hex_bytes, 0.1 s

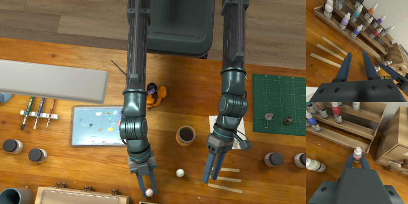R -14 924 -26, 18 65 -74, -97 1 -22, 23. L 177 892 18, -22 52 -83, -75 -64 -20, 35. Camera 955, 0 96 28, 100 0 0

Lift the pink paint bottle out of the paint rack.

8637F67B6800800800FFE84784E7C08008008008FE
